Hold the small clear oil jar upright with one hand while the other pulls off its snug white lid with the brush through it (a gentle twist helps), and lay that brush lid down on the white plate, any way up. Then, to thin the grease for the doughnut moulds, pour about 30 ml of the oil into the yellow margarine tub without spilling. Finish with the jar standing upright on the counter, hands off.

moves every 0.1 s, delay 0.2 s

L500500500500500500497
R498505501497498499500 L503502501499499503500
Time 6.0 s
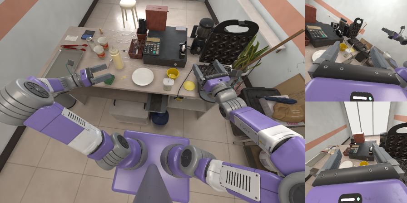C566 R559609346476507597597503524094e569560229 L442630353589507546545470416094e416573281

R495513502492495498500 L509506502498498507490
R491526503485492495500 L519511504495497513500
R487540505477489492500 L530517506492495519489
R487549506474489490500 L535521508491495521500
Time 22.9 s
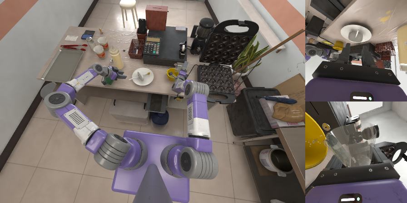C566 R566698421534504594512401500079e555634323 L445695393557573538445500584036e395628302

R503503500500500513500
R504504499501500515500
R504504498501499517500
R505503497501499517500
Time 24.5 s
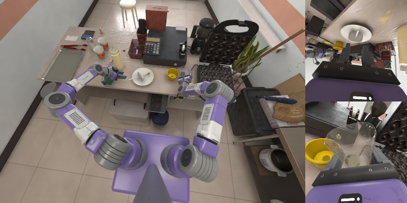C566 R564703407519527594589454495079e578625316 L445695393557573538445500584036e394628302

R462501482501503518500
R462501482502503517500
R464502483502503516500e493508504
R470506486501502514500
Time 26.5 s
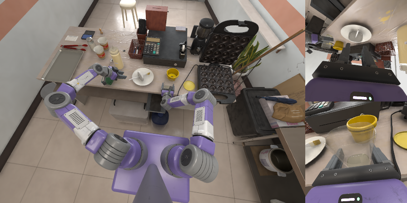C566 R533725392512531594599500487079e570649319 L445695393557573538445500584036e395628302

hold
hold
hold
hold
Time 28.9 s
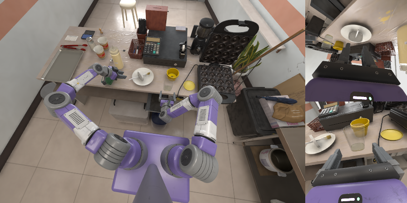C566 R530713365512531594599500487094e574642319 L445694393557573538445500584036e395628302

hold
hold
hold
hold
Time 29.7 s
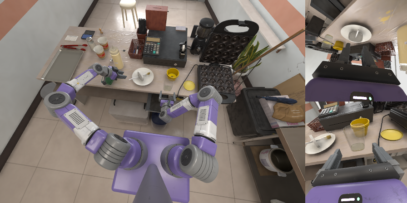C566 R530713365512531594599500487094e574642319 L445694393557573538445500584036e395628302

hold
hold
hold
hold
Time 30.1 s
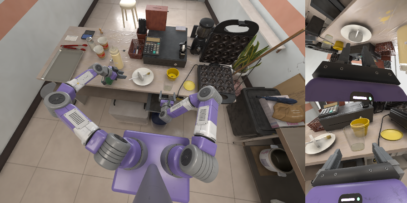C566 R530713365512531594599500487094e574642319 L445694393557573538445500584036e395628302

done
